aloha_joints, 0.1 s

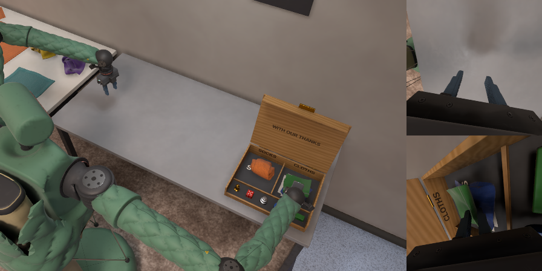R joints 91 103 -108 91 -81 33 -105, 590 -917 850, 65 -3 -76, -76 4 -65, 15. L joints 113 43 -118 115 -80 72 -33, 690 155 962, 0 0 -100, 98 -18 0, 50. Torso joints 622. Base. Camera -353 -814 2258, 58 23 -78, 42 -91 4
[1.971, 0.744, -2.060, 2.015, -1.389, 1.258, -0.578, 0.45, 1.595, 1.791, -1.887, 1.593, -1.410, 0.576, -1.825, 0.13, 0.622, 0.000, 0.000, 0.000]

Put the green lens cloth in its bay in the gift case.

[1.971, 0.744, -2.060, 2.015, -1.389, 1.258, -0.578, 0.45, 1.595, 1.797, -1.882, 1.597, -1.410, 0.580, -1.826, 0.20, 0.622, 0.000, 0.000, 0.000]
